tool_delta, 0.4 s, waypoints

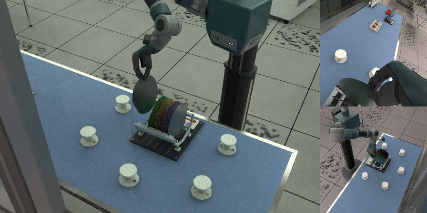R -60 742 1067, 4 97 -26, -84 17 51, 0, tips 15 40 123, 23 52 125, 6 51 125, -10 43 56, -22 42 51. Base. Camera 981, 0 64 77, 100 0 0

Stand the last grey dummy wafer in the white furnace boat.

R496462520477507494500t501514494i499493497m499494497r500500500l501499501 B500500500
